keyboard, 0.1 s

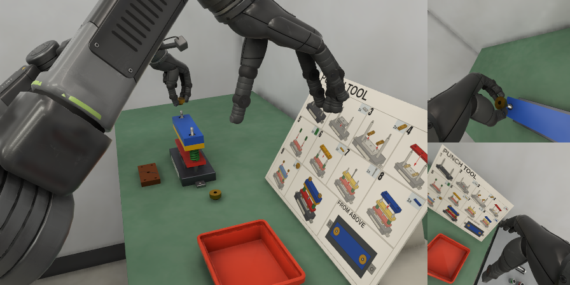R 74 155 449, 0 100 0, 96 0 27, 96, tips 15 -12 123, 21 106 124, 4 106 125, -13 107 122, -28 104 102. L -117 303 1005, 0 100 0, -49 0 -87, 20, tips 15 -28 124, 24 -64 126, 6 -63 125, -10 -43 56, -22 -42 51. Base. Camera 483, -3 40 92, 100 7 0

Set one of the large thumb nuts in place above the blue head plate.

L> f4 x14
